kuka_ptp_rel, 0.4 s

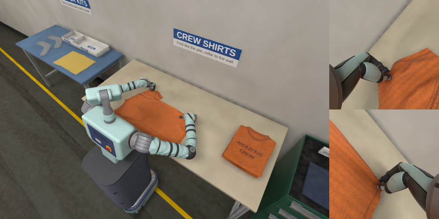R joints 41 56 -37 94 57 -70 62, 583 -300 22, 3 0 -100, 100 -1 3, 0, tips 14 31 105, 17 43 106, 3 41 105. L joints 61 35 -43 66 55 -70 58, 683 197 37, 4 0 -100, -100 1 -4, 0, tips 13 -31 105, 18 -42 105, 4 -41 106. Torso joints 229. Base. Camera -291 -684 1317, 50 39 -77, 58 -81 -3

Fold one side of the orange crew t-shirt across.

R: PTP_REL {A1 -2.29, A2 1.89, A3 1.38, A4 4.90, A5 -2.42, A6 -0.07, A7 2.81}
R: GRIP(0.4)
L: PTP_REL {A1 -2.27, A2 5.79, A3 0.31, A4 13.77, A5 0.49, A6 -5.95, A7 7.55}
SET_torso({t1 1.1})
